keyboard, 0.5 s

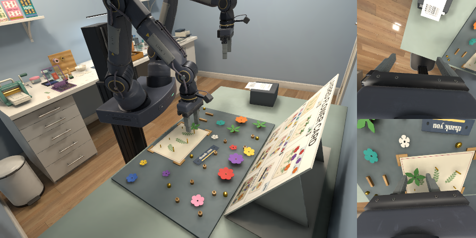R -1 465 681, 0 100 0, -61 0 -80, 50. L 211 294 1045, 0 100 0, -36 0 -93, 110. Base. Camera 522, -7 53 84, 99 13 0

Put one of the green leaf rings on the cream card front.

R> f12 w1 x2
